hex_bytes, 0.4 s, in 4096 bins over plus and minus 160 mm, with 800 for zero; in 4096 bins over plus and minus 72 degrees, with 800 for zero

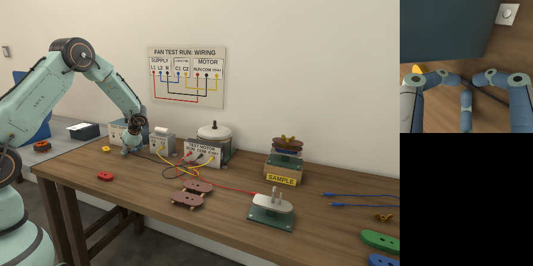R -357 478 1060, -39 84 38, 60 54 -58, 22, tips 0 -19 133, 16 10 133, -16 9 133. Base. Camera 489, 0 34 94, 100 -1 0

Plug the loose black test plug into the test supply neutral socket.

7FB833848800800800E5F80084C7F37C27D87F88397E57F8800800800
